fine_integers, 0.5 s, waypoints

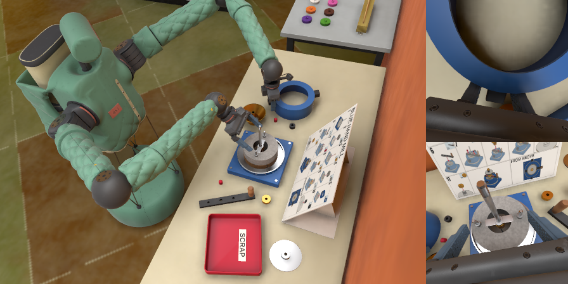R 803 3 151, 71 1 -71, 1 -100 0, 110. L 782 289 34, 0 0 -100, 51 -86 0, 48. Base. Camera 1124 -789 1288, -33 50 -80, 91 40 -12
80257,334,15126,-28974,-209,-12010,11000,78185,28869,3441,-30283,-8263,-76,4783,0,0,0

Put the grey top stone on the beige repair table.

82824,409,12647,-29023,-87,-12009,11000,78209,28878,3415,-30285,-8264,-75,4783,-6,-1,1
